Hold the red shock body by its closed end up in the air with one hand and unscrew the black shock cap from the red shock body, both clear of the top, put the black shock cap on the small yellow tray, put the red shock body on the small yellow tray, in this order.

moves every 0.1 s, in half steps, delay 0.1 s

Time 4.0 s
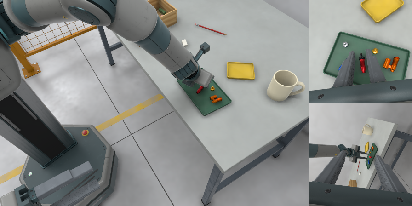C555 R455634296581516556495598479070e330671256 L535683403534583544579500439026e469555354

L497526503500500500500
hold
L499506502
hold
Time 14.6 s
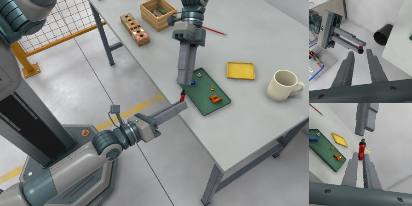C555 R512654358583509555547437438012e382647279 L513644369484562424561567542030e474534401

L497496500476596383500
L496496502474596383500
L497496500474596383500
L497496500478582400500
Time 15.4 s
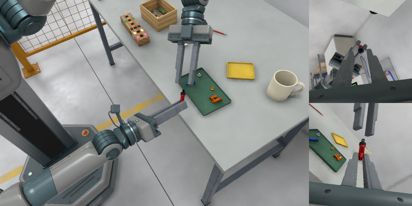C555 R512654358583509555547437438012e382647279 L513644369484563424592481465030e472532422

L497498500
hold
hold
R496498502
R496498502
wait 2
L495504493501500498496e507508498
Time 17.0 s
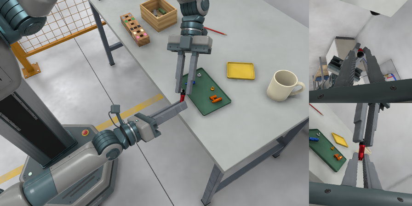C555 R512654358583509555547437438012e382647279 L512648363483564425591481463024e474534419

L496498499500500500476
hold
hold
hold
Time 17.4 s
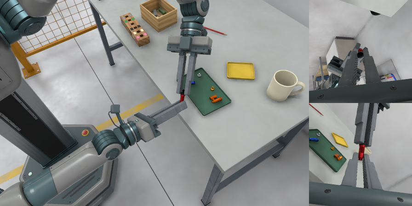C555 R512654358583509555547437438012e382648279 L511649363483564425591481463015e474534419

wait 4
L496498499
hold
hold
L496498499508470533500
L496498499515440568500e506504421
L496498499522416598500e506514351
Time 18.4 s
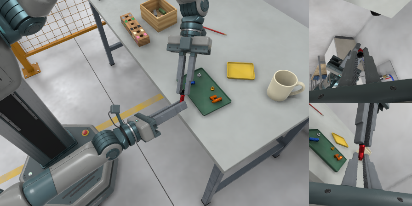C555 R512654358583509555547437438012e382647279 L511649363484564425594488469015e474534418

L497498497524406610500e507530319
L497498497526402614500
L498498496528400616500
L497496500526400617500
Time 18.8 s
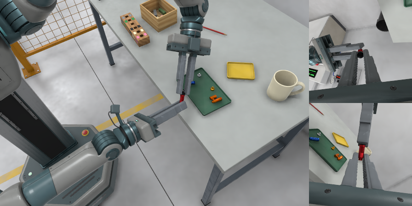C555 R512654358583509555548437439012e382646279 L511649363484564425589543518015e475536397

L496496502526400617500
L497496500526400617500
L497498497526400617500
L497498497526400617500e504526459
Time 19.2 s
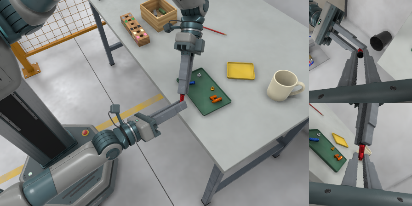C555 R512654358583508555547437438012e382647279 L511649364483565425528576559015e475540385

L497498497526398617500
L496498499526398617500
L497498500526398617500
L496496499525400616500e503524471
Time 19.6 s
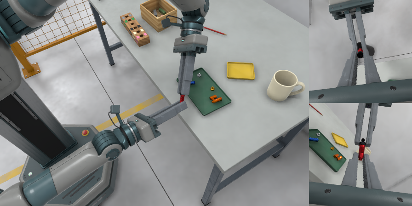C555 R512654358583508555547438438012e381647279 L511649363483565426449559563015e475543379

L496496499525400616500
L496496499526400617500
L496498499526398617500
L496498499526398617500e502522476
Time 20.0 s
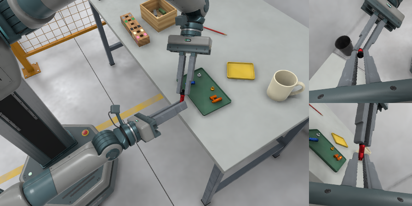C555 R512654358583508555547438438012e381647279 L511649363483564425404505526015e475546374

L497498497526398617500
L497496500526400617500
L497496500526400617500
L497496500526400614500e501518483
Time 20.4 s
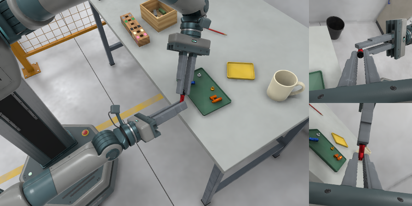C555 R512654358583508555547438438012e381647279 L511649363483564425420447472015e475549370

L498498499525402613500e501508493
L496498499525402613500e501504498
L497498500526404611500
L497498500521422589500
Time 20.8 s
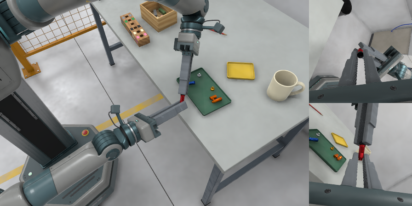C555 R512654358583508555547438438012e381648279 L511649363483564425486423438015e475551369

L497498500515446563510
L497498497508470533509
hold
L497496500
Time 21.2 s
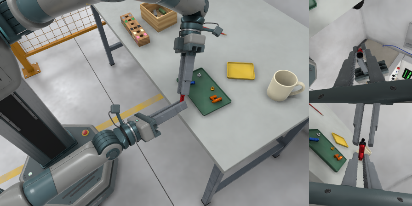C555 R512654358583509555547437438012e382647279 L511649363484564425532432434024e475552367

hold
hold
hold
L497498500493530465500e503498508
L497498500485560432500
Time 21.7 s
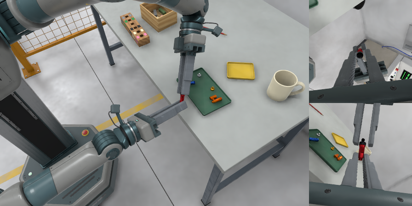C555 R512654358583509555547437438012e382647279 L511648363484564425532432434024e474551367

L497498500478586400500
L496498502474596389500e503488521
L496498502474600383500
L496498502474602383500
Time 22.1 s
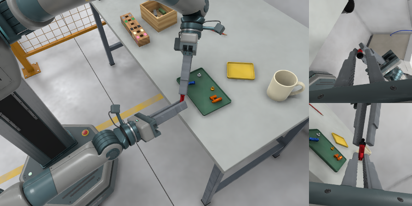C555 R512654358583509555547437438012e382647279 L511649363484564425479424439024e475550369

L497496500473602380500
L497496500473602380500e503486524
L496496499473602380500
L496496499475602381500
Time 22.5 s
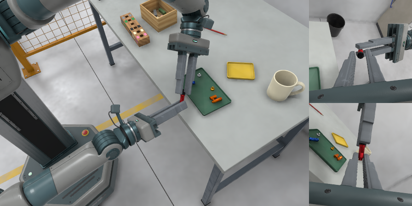C555 R512654358583509555547437438012e382647279 L511649363484564425414453478024e475547373

L497498500475602381500e502484531
L497498500475602381500
L497498500472604382500
L497498500473604380500
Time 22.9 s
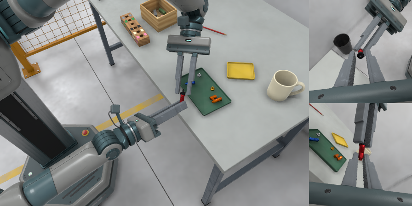C555 R512654358583509555547437438012e382647279 L511649363484564425406513532024e474544377

L497496500473602380500e504486538
L497496500475602381500
L497496500475602381500
L496496502475602381500e504484545
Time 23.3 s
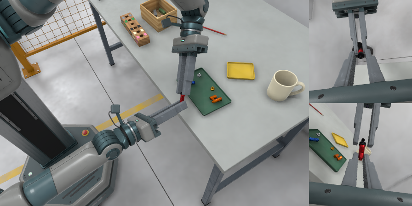C555 R512654358583509555547437438012e382647279 L511649363484564425460565565024e475541383

L497498500475602381500
L497498500473602380500
L497498500473602380500e505488556
L497496500473602380500
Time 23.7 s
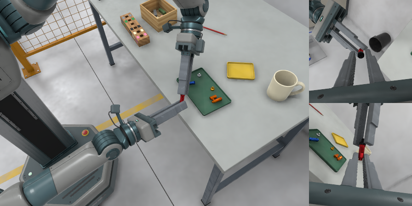C555 R512654358583509555547437438012e382647279 L511649363484564425540573555024e475538390

L497496500475602381500e502488565
L497496500475602381500
L497498500475602381500
L497498500475598387500
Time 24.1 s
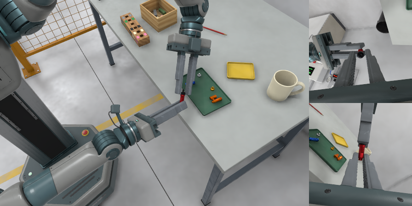C555 R512654358583509555547437438012e382647279 L511649363484564425594534508024e474535400

L497496500480572415500
L497496500
L497496500495518478500
L497498500499506492476
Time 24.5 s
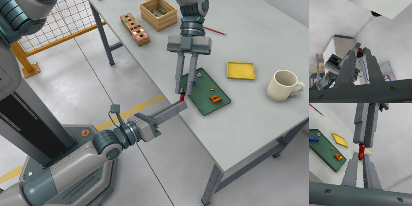C555 R512654358583509555547437438012e382647279 L511649363483564425593484466024e474534408

hold
hold
L497496500500500500500
L497496500500496506500
L497496500507470535500
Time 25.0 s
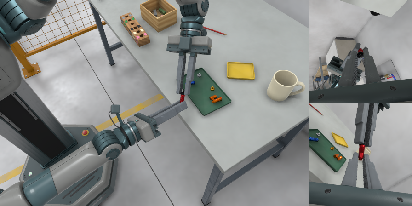C555 R512654358583508555547437438012e382647279 L511649363484564425591481463015e474534409

L497498500515442568500e505510454
L496498502522418595500e505522402
L496498499526406609500e505536368
L496498499526402614500
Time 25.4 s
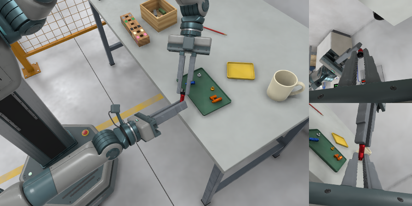C555 R512654358583509555547437438012e382647279 L511649363483564425599508485015e475535403

L497498497528400616500
L497498500526400617500
L496496502526400617500
L496496502526400617500
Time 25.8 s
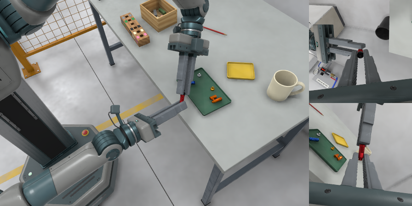C555 R512654358583509555547437438012e382647279 L511649363483565425571560537015e475539386

L497496500526400617500
L496498499526400617500
L496498499526400617500e502524467
L497498500526400617500
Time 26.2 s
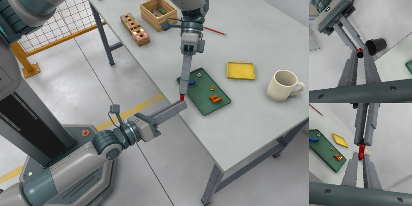C555 R512654358583508555547437438012e382647279 L511649363483564425487574566015e475544378

L497496500526398617500
L497496500526398617500
L497496500528400616500e502520473
L496496499526400617500
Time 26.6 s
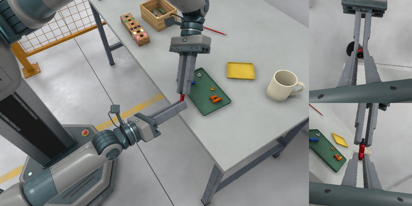C555 R512654358583508555547438438012e382648279 L511649363483564425419535548015e475547373

L496496499526400617500
L497496500526398617500
L497496500526400617500
L497496500526400617500e501520483
